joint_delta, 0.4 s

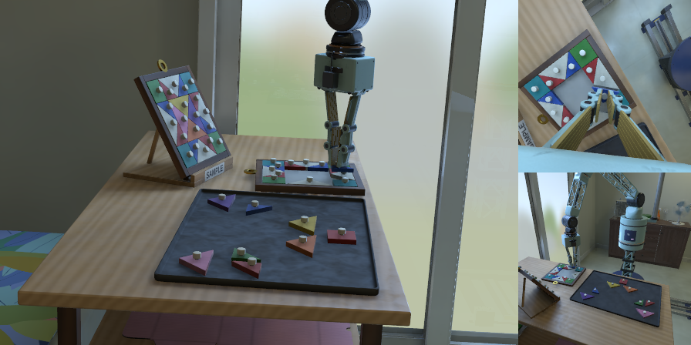R joints 25 57 99 0 24 105, 753 -339 831, 0 0 -100, -77 64 0, 13. Torso joints 242. Camera 863 1669 1293, 4 -97 -25, -100 -5 4

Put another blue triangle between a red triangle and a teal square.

R498506498497496504496
